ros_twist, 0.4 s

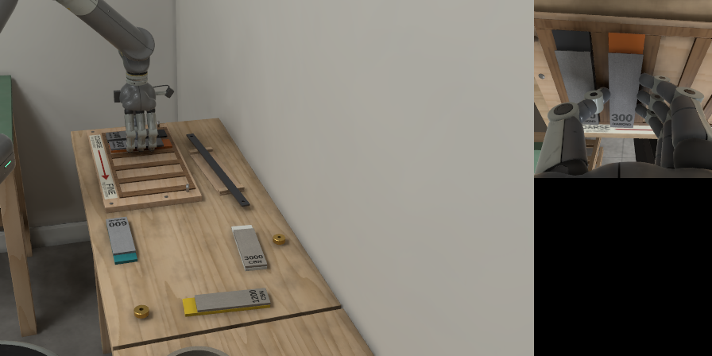R 378 472 46, -2 -1 -100, 39 -92 1, 45, tips 0 -34 176, 30 34 178, 0 34 178, -30 34 178. Base. Camera 871 -1307 911, -6 88 -47, 100 9 4

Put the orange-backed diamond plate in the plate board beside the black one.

twist: {linear: {x: 0.000, y: 0.000, z: 0.000}, angular: {x: 0.00, y: 0.00, z: 0.00}}
gripper: {position: 0.055}
thumb: {thumb_x: 0.000, thumb_y: -0.032, thumb_z: 0.005}
index: {index_x: 0.000, index_y: 0.023, index_z: 0.002}
middle: {middle_x: 0.000, middle_y: 0.023, middle_z: 0.003}
ring: {ring_x: 0.000, ring_y: 0.023, ring_z: 0.003}
cmd_vel: {linear: {x: 0.000, y: 0.000}, angular: {z: 0.000}}
